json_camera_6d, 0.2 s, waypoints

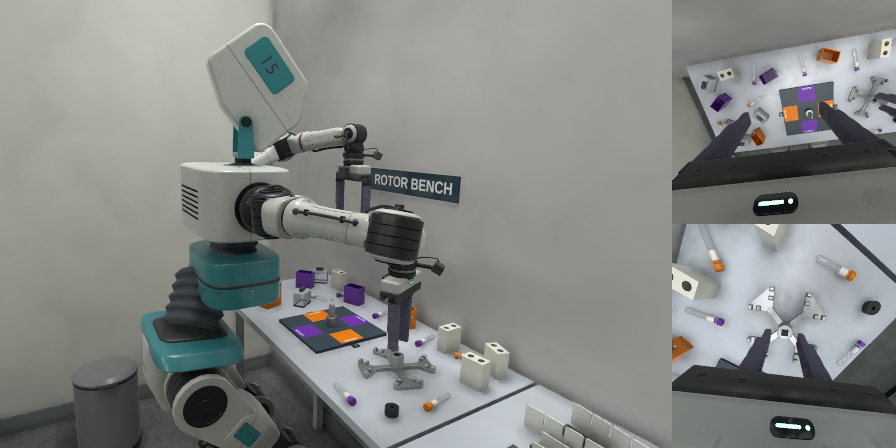R 151 284 1036, -2 98 18, -56 14 -82, 48. L 49 -21 1352, -3 98 18, 52 17 -84, 128. Base. Camera 1232, 3 -98 -18
{"right": {"position": [0.151, 0.284, 1.036], "rotation": [0.830, 0.122, -0.545, -0.558, 0.138, -0.818], "gripper": 0.048}, "left": {"position": [0.049, -0.021, 1.352], "rotation": [0.852, -0.070, 0.518, 0.522, 0.171, -0.836], "gripper": 0.128}, "base": [0.000, 0.000, 0.000]}

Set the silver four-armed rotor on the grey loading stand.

{"right": {"position": [0.151, 0.293, 1.036], "rotation": [0.829, 0.127, -0.544, -0.558, 0.131, -0.820], "gripper": 0.048}, "left": {"position": [0.049, -0.021, 1.352], "rotation": [0.852, -0.070, 0.518, 0.522, 0.171, -0.836], "gripper": 0.128}, "base": [0.000, 0.000, 0.000]}
